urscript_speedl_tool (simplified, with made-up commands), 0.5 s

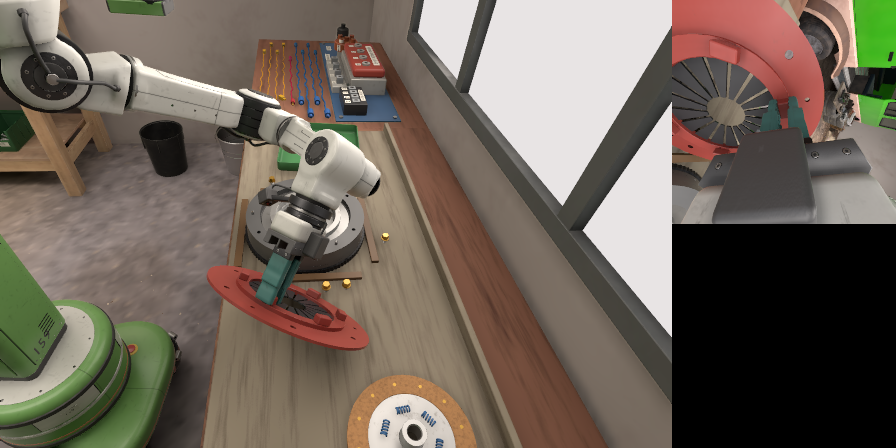R -72 474 352, -38 70 -61, -37 -72 -59, 15. Base. Camera 696, 4 68 73, 100 -6 0

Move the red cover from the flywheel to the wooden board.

speedl(in_tool([0.000, -0.006, 0.135, 0.57, -0.01, -0.01]), a=5)
rq_move(255)
set_base([0.000, 0.000, 0.000])
